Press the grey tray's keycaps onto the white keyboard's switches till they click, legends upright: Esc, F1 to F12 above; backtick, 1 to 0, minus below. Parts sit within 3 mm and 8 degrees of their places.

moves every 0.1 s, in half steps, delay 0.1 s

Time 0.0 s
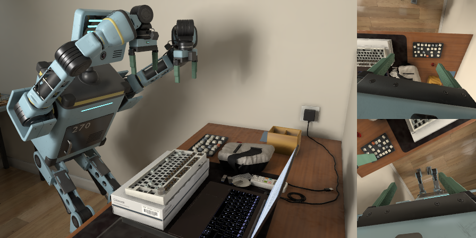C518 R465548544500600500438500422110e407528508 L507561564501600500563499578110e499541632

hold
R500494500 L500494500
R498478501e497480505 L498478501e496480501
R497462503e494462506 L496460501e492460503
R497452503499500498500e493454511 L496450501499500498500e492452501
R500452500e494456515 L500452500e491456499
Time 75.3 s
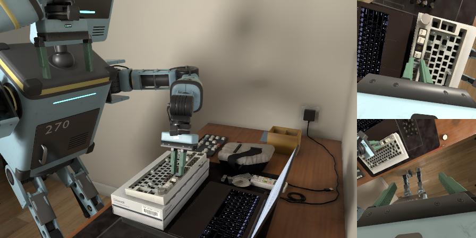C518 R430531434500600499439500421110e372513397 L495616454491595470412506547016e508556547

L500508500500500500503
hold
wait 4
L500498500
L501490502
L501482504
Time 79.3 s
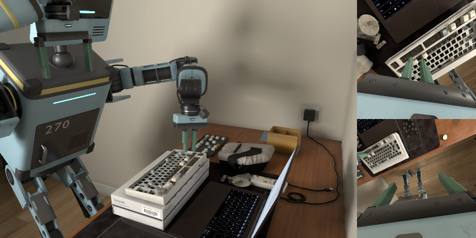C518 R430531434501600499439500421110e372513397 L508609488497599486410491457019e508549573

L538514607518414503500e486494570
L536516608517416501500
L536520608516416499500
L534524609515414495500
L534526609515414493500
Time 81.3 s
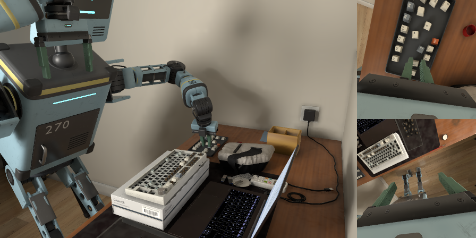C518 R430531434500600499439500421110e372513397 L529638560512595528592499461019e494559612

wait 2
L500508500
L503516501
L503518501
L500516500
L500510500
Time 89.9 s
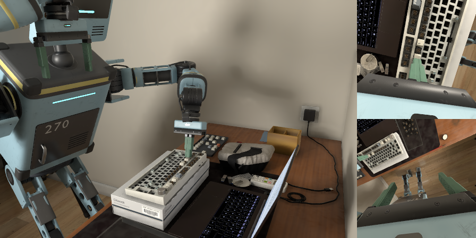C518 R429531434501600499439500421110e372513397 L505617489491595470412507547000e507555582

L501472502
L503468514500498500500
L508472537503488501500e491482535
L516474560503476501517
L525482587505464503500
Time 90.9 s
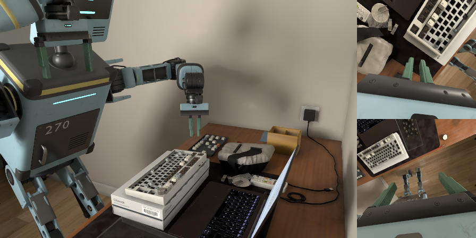C518 R430531434501600499439500421110e372513397 L514609520501597474400502505017e495555610

L532518620504452501500
L531522618502454499500
L531526616502454499500
Re500498500 L531530616502452499500e429520551
L531534616499452498500e430520544
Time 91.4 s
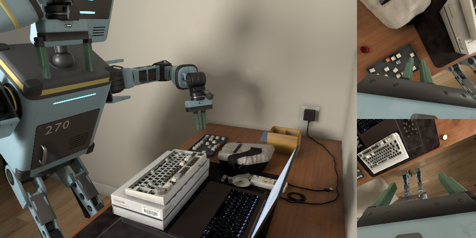C518 R430531434501600499439500421110e372513397 L523614553511597479408502461017e476560630

L530538614497452497500e432516537
L529548613497452497500e442514528
L529554604497452497500e449510523
L522556583497454497500e465510514
L516552560495458497500
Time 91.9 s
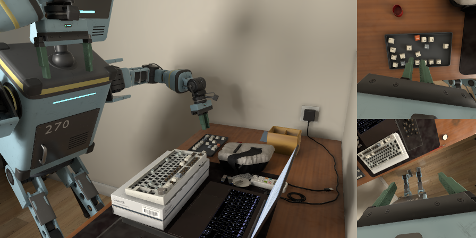C518 R430531434501600499439500421110e372513397 L532626583521596483435502424017e459564639

L510542535494466496500
L504534520497476497500
L503524508499486498500
L501514502
L500506500
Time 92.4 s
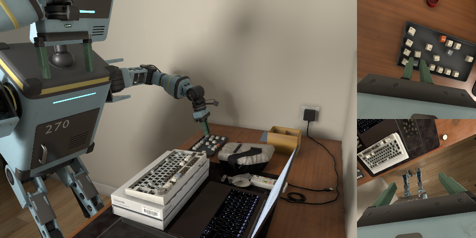C518 R430531434501600499439500421110e372513397 L534637593528595487458499409017e456565641

hold
hold
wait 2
L501510497
L501518497501502497500
L502518499
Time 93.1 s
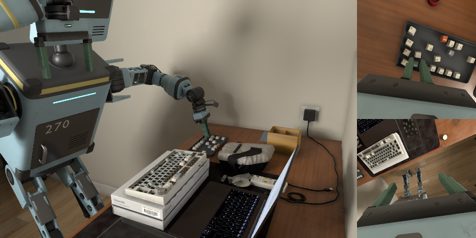C518 R430531434501600499439500421110e372513397 L534638593528595487458500409017e456565641

L500514500
L500510500
hold
L501502502
L500502500500500500497
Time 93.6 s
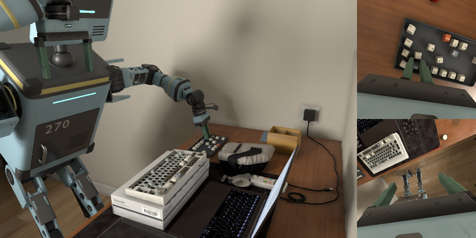C518 R430531434500600499439500421110e372513397 L534642592529595487458501409017e457565640

hold
L500500500500500500496
L500500500500500500508
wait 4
L499488498e494506502
L497474492501502502500e494506502
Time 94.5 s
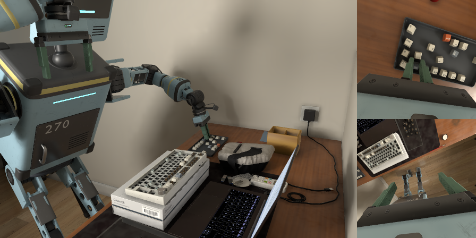C518 R430531434500600499439500421110e372513397 L534642592529595487458501409016e457565640

L494460477507518502500e504500499
L489450455513538502500
L482444426520556504500
L476444403523568505500
L471448389521574506500
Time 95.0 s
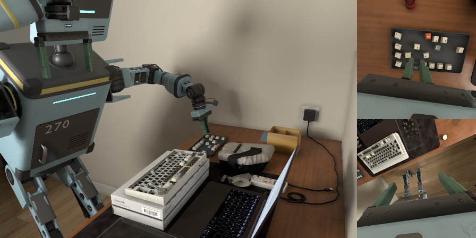C518 R430531434500600499439500421110e372513397 L532630583525596489436508424016e461564639

L468456386519574506500
L468462386520574508500
L468466384518574509500
L467470382514576510500
Re498500501 L468474384512576511500e580476412
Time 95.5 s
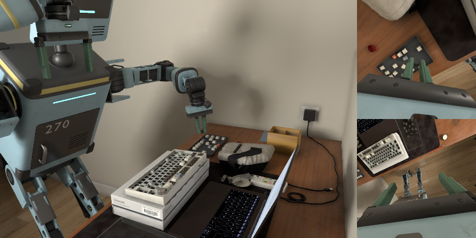C518 R430531434500600499439500421110e372513397 L523619552513599495402512486016e483559624

L468476386509574509500e573470404
L469476388509574509500
L466480387508576512500
L466482387504576513500
L468484386503576514500e540482385
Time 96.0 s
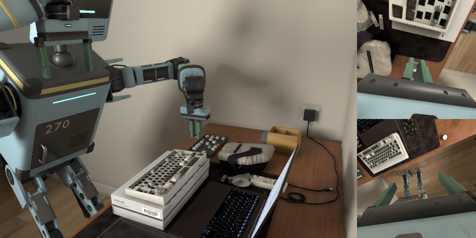C518 R430531434500600499439500421110e372512397 L513612518500600502421499561016e504551591

L469486388503576514500e530482380
L469488388501576515500e519488382
L469490388497576518500
L471496389496574518500
L473502393496574518500
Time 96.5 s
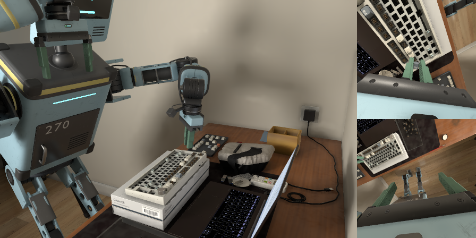C518 R430531434500600499439500421110e372513397 L505609490490599506475491596016e509549564

L478508408493572517500
L483512430491568516500
L489516455492554513500
L495516472493540511500
L497514486496522506500
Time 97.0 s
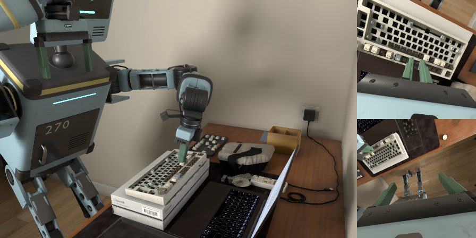C518 R430531434500600499439500421110e372513397 L499611468480597511537497593016e506554539

L500512494
L499508498
L500504500500500500500
hold
hold
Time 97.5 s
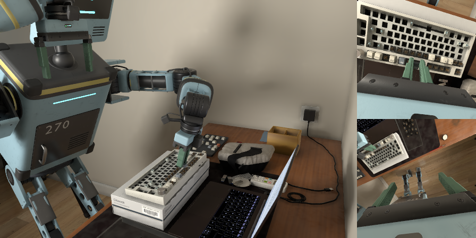C518 R430531434500600499439500421110e372513397 L499613466478597512547500589016e505556537

hold
L500508500e499496498
L500518500501500502500
L500518500
L500516500
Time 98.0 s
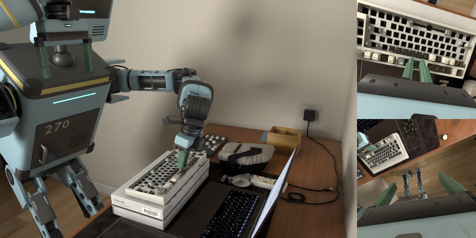C518 R430531434501600499439500421110e372512397 L499616466477597512547500588016e505556537

L500508500
L500506500500500500510
L500504500500500500503
hold
hold
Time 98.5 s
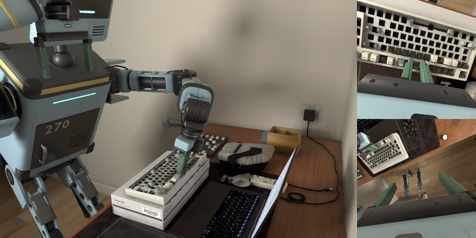C518 R430531434501600499439500421110e372512397 L498618466477597512547500588019e505558536

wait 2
L504498499
L506490498
L506482498
L506484498499500498500
hold
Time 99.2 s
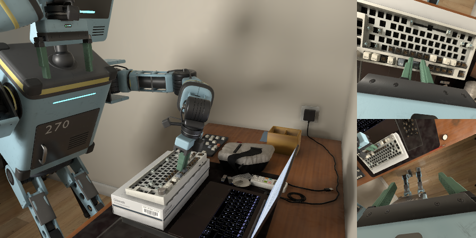C518 R430531434500600499439500421110e372512397 L499616466477597512547500588019e505557536

hold
hold
L500500500500500500481
hold
hold
hold
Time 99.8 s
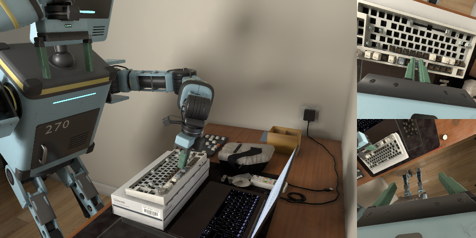C518 R430531434500600499439500421110e372512397 L499615466478597512547500588000e505557536

L500504500
L500510500
L500516500
L500518500
L500520500
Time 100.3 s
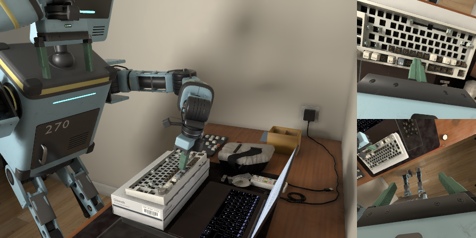C518 R430531434501600499439500421110e372512397 L499617466477597512547500588000e505558536

L498528501
L498532501
hold
hold
L499506503
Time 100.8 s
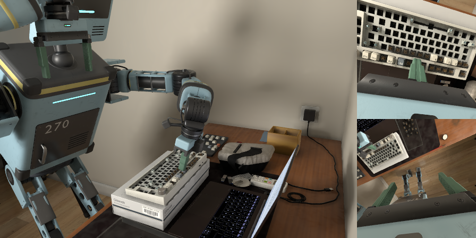C518 R429531435501600499439500421110e372512397 L499617466478597511547500588000e505558536

L499484503
L500472506
L502468512500498500500
L506472530503480495500
L511476547507460489520
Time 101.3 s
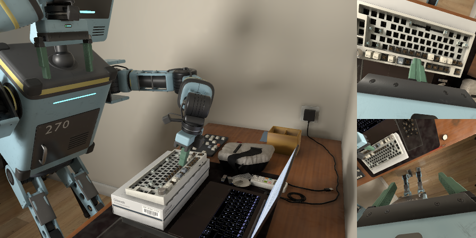C518 R430531434500600499439500421110e372512397 L499613467478597512546500589000e506556538

L520482571509440484500e515472577
L525488589510426480500e513474597
L528496596508420480500e508480601
L529500598508420480500
L529506598506420481500
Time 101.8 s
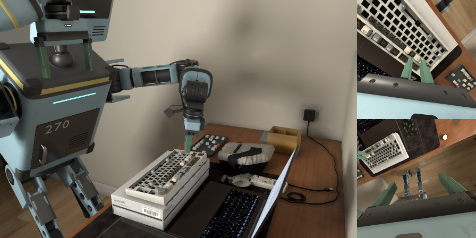C518 R430531434501600499439500421110e372512397 L505609487487599508490490599020e509550560

L530508597503418482500
L532510597501418483500
L533512599501418483500
L533516599499418484500
L533518599495418485500
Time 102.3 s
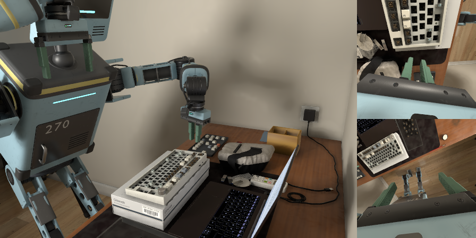C518 R430531434501600499439500421110e372512397 L514611514499600504422497563020e505551588

L534520601493418485500
L534520602491418486500
L534524601489418487500
L534528601487420487500
L534530601485420488500
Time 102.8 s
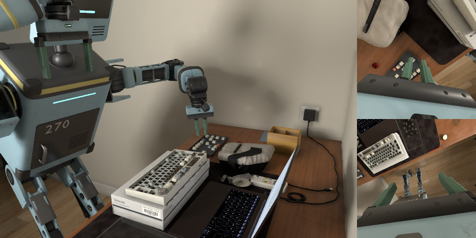C518 R430531434501600499439500421110e372512397 L523616541511599500401511490020e492557614

L532536601485420488500
L531544599484420489500e431518557
Re502504499 L527548592480420490500e434520549
L520548573478424491500e446518535
L518544553478430491500
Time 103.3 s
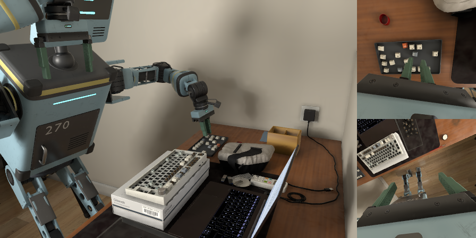C518 R430531434500600499439500421110e372513397 L532627568522597496437511423020e474562631

L510540535483442493500
L504530520487458494500
L503520508492478496500
L501512502497492499500
L500506500
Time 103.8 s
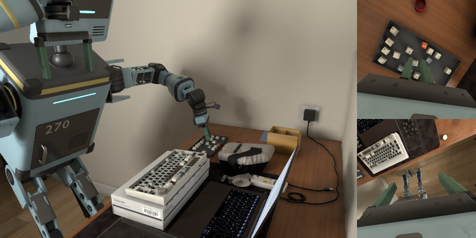C518 R430531434500600499439500421110e372513397 L534636577530595494479500402020e467563635

hold
hold
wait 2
L502510499
L502520499498502501500
L500520500
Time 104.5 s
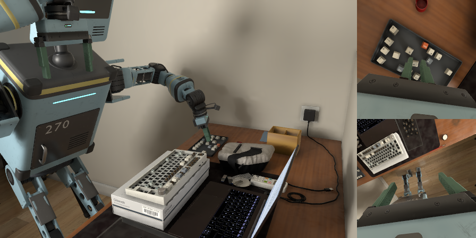C518 R430531434501600499439500421110e372513397 L534639576530595494479500402020e468563635

L500514500
L500510500
L500506500
hold
hold
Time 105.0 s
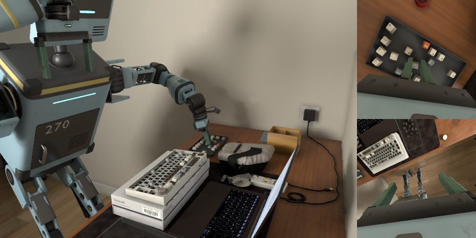C518 R430531434500600499439500421110e372513397 L534642576530595493479499402020e469563634

L500500500502500499497
L500500500500500500496
hold
L500500500500500500497
hold
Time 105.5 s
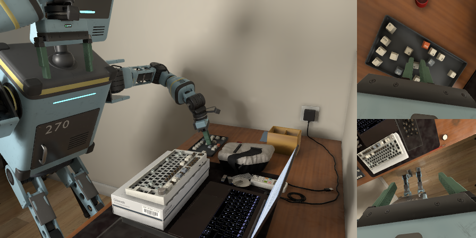C518 R430531434500600499439500421110e372513397 L534642576530595493479499402016e469563634

L500500500
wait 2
L499488498
L498474494500502500500
L494458481503514501500
L488448464504526505500
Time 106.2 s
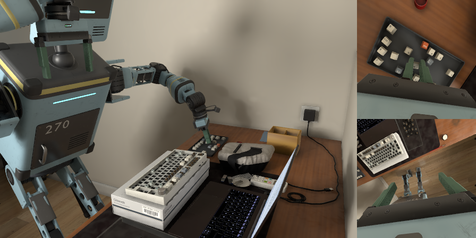C518 R430531434500600499439500421110e372513397 L534638575530595493477500403016e469562635

L481440437506540506500
L475436413506550506500
L471440400506554506500
L467450395504554505500
L464456392504554505500
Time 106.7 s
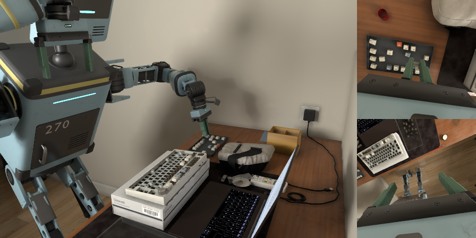C518 R430531434500600499439500421110e372513397 L527622555521597488439503421016e479560627

L464462392504554505500
Re500500500 L463466390501554504500e563476435
L463470390499554503500e559472430
L465472389496554501500e554472423
L463478388496554501500
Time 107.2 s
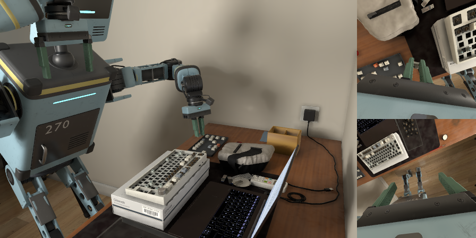C518 R430531434500600499439500421110e372513397 L517612525510598481408502461016e496554609

L463482388496554501500
L461488389496554501500
L461492389494554500500e534486406
L462498393491552499500e527486411
L468504410491550497500
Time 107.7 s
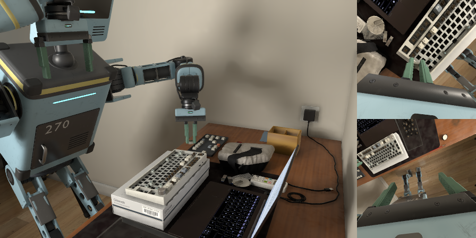C518 R430531434500600499439500421110e372513397 L506609495498597475401501512016e507549583

L475512432491548497500
L483518455491538499500
L490518472493528498500
L496516487495516497500
L498512494
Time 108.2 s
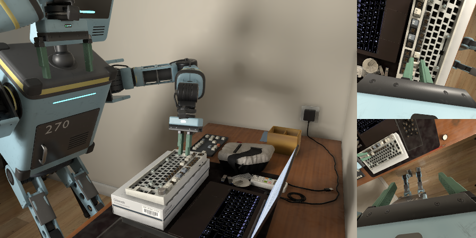C518 R430531434500600499439500421110e372513397 L501612480491595471412506546016e509552573

L500506500
L500502500
hold
hold
hold
L500510500
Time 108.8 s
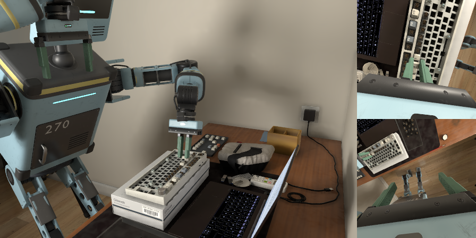C518 R430531434500600499439500421110e372513397 L500614480491595470412506547016e509552573

L502518499501500502500
L502518499
L500514500
L500510500
L500506500500498500503
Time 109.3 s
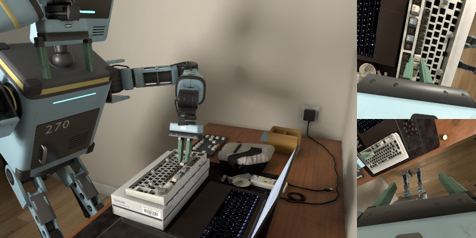C518 R430531434500600499439500421110e372513397 L501617480490595470412505547016e509554573

hold
L500502500
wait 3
L500498500
L501490502
L501482504
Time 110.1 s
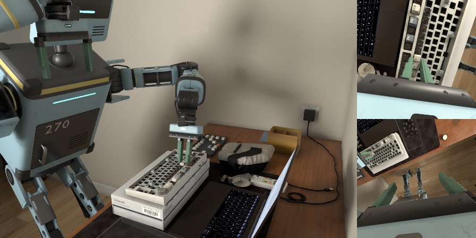C518 R430531434500600499439500421110e372513397 L501618480490595470411505546019e509555573

L501486502
hold
L500500500
hold
L500500500500502500481
hold
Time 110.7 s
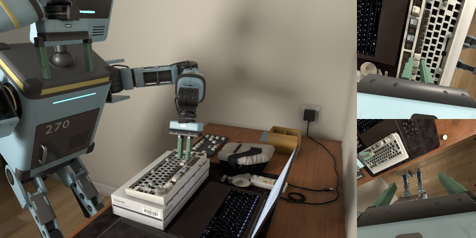C518 R430531434500600499439500421110e372513397 L501615480490595470411505546019e509554573

hold
hold
hold
L500506500
L500512500
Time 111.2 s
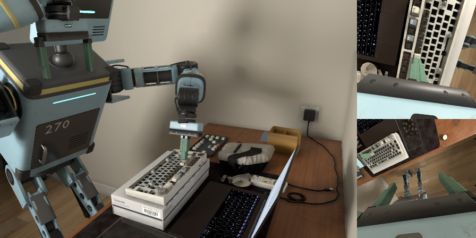C518 R430531434500600499439500421110e372513397 L501615480490595470412505547000e509554573

L500518500
L499520498
L499526498
L501532497
hold
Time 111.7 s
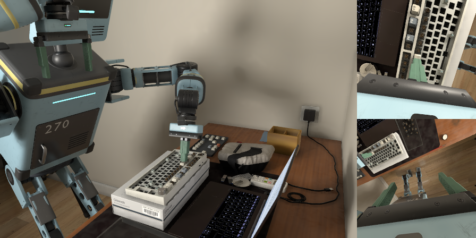C518 R429531434501600499439500421110e372513397 L501617480491595470412506547000e509555573

L499530498
hold
hold
L499506498e500492500
L500484500
L501470504
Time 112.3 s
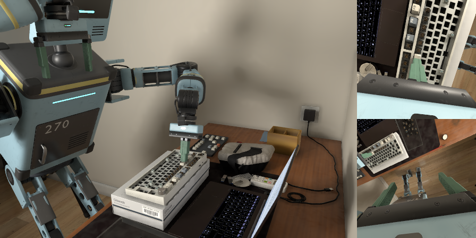C518 R430531434501600499439500421110e372513397 L501617480490595470412506547000e509554573

L503468516498498501500
L508472537500490500500
L518476559503482501518
L527482588504476501500
L530488610504470501500
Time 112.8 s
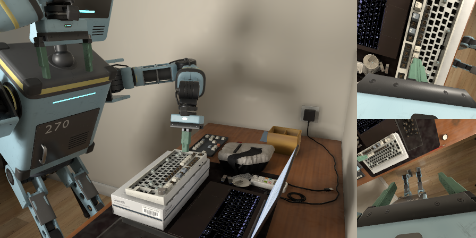C518 R430531434501600499439500421110e372513397 L503610487492595470409505540006e507551581

L534494619503466501500
L534500621503466501500
L534506619505468503500
L534510619505468503500
L534512619503466501500
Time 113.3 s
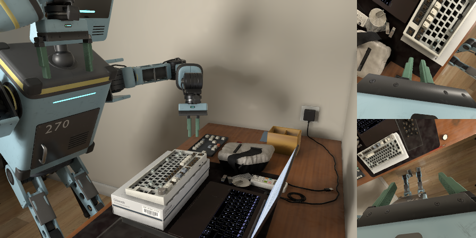C518 R430531434501600499439500421110e372513397 L513609519500596472401503511018e495555610

L534514619502466499500
L534518619502466499500e426520569
Re500504500 L534522619501466502500e427524558
L535524617500468500500e428524549
L534526615500468500500e436518541
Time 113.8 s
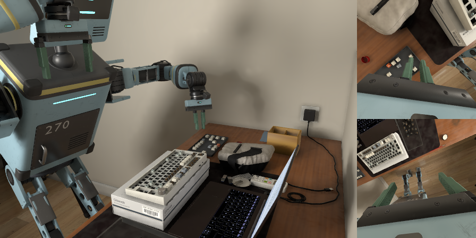C518 R430531434500600499439500421110e372513397 L522613552508596474402502479018e475561631

L532532616500466500500e439516533
L532538616497466499500e444514527
L532544614497466499500e449508523
L529552606498466501500e463510515
L524552585497468499500
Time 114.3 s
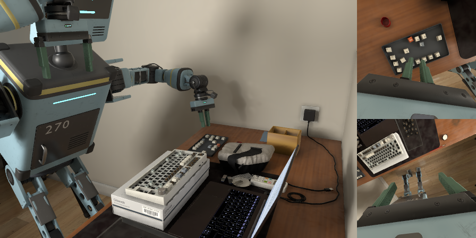C518 R430531434501600499439500421110e372513397 L532623583516596476414501449018e459565640

L518548561497470499500
L511542539497476499500
L506534519499482498500
L503524508499490498500
L501514504
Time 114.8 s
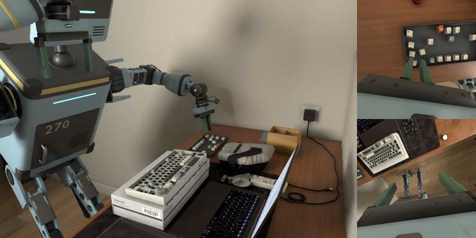C518 R430531434501600499439500421110e372513397 L536635598522595478429500430018e455566641

L501506502
hold
L499502498
hold
L500500500
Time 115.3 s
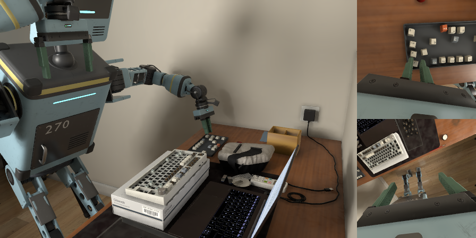C518 R430531434500600499439500421110e372513397 L536637599523595478430500429018e455566641

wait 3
L499502503
L499506503
L501510502
L500514500
L500514500
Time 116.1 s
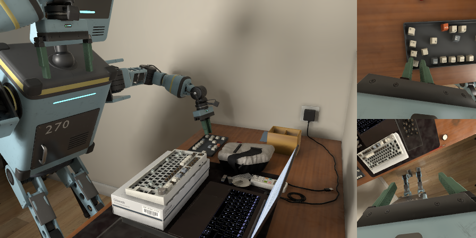C518 R430531434500600499439500421110e372513397 L536638599523595478430500429018e455566641

L500512500
L500510500
L500506500
hold
hold
